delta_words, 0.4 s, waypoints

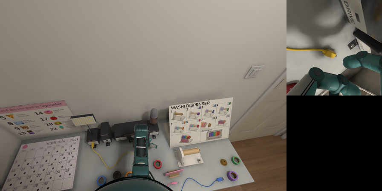R 39 869 377, 43 85 30, 70 -53 49, 36, tips 0 30 107, 21 12 137, -22 13 137. Base. Camera 913, 0 74 68, 100 0 0

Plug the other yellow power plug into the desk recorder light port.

R down 45 near 1 cw 1 open 1t500500500i501500500m500500500 B500500500
